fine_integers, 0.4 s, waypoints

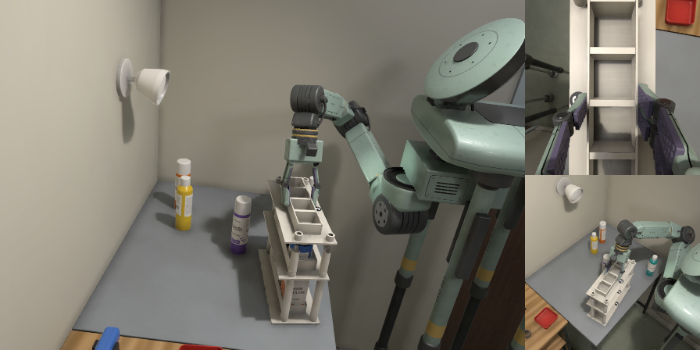R 502 64 263, -5 34 -94, 99 16 0, 57. Base. Camera 615 1084 800, -1 -90 -43, -99 -4 11
50182,6393,26307,-18519,-21791,-3296,5740,0,0,0

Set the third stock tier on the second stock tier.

50182,6393,24107,-18507,-21797,-3311,4872,2,-37,0
